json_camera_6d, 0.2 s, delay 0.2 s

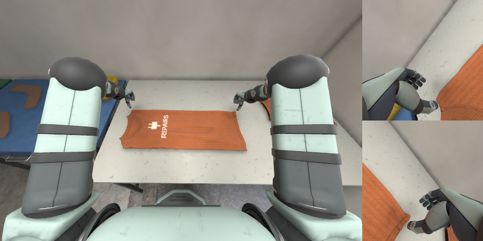R 323 -89 701, 0 59 81, 2 -81 59, 48, tips 12 9 105, 18 70 105, 3 70 105, -11 70 102. L -291 -105 707, -1 59 80, -2 80 -59, 48, tips 12 -9 104, 18 -69 105, 3 -69 105, -11 -70 102. Base. Head 0 54. Camera 609, 0 -59 -81
{"right": {"position": [0.323, -0.089, 0.701], "rotation": [-1.000, -0.011, 0.012, 0.017, -0.810, 0.586], "gripper": 0.048, "thumb": [0.012, 0.009, 0.105], "index": [0.018, 0.070, 0.105], "middle": [0.003, 0.070, 0.105], "ring": [-0.011, 0.070, 0.102]}, "left": {"position": [-0.291, -0.105, 0.707], "rotation": [1.000, 0.020, -0.002, -0.017, 0.805, -0.593], "gripper": 0.048, "thumb": [0.012, -0.009, 0.104], "index": [0.018, -0.069, 0.105], "middle": [0.003, -0.069, 0.105], "ring": [-0.011, -0.070, 0.102]}, "base": [0.000, 0.000, 0.000], "head": [-0.001, 0.942]}

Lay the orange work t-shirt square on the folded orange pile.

{"right": {"position": [0.322, -0.089, 0.701], "rotation": [-1.000, -0.012, 0.012, 0.017, -0.810, 0.586], "gripper": 0.048, "thumb": [0.012, 0.009, 0.105], "index": [0.018, 0.070, 0.105], "middle": [0.003, 0.069, 0.105], "ring": [-0.011, 0.070, 0.102]}, "left": {"position": [-0.291, -0.105, 0.707], "rotation": [1.000, 0.020, -0.003, -0.018, 0.805, -0.593], "gripper": 0.048, "thumb": [0.012, -0.009, 0.104], "index": [0.018, -0.069, 0.105], "middle": [0.003, -0.069, 0.105], "ring": [-0.011, -0.071, 0.102]}, "base": [0.004, 0.002, -0.050], "head": [0.000, 0.942]}
